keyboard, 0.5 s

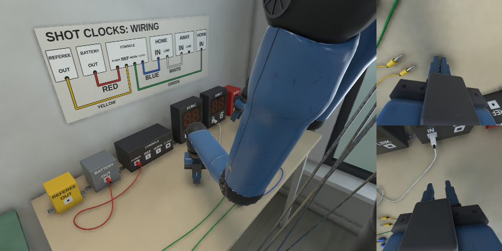R 239 526 1007, -26 93 26, 71 0 71, 31. L 20 618 647, 0 100 0, -100 0 3, 7. Base. Camera 640, -1 49 87, 100 3 0

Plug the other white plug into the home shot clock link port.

L> a15 r48 w20 i2 e22 j7 x7
